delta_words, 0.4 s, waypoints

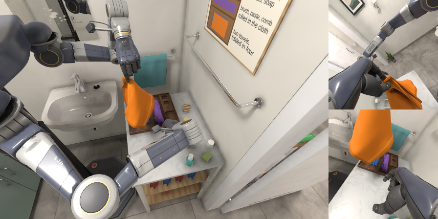R -4 606 378, -29 96 -5, -10 2 99, 47, tips 15 4 125, 15 89 125, 7 43 74, -10 40 66, -22 39 59. L -142 364 494, 3 99 -10, -29 11 95, 0, tips 20 -34 125, 18 -52 125, 7 -45 63, -10 -43 56, -22 -42 51. Base. Camera 850, -1 74 67, 100 1 0

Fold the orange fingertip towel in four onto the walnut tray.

R right 2 up 14 away 30 tipnear 1 ccw 4 tipleft 1 close 1t500500500i500500500m500500500r500500499l501500499 L left 20 down 32 near 4 tipaway 1 cw 13t496486496i501512495m500500500r500500500l501500501 B500500500
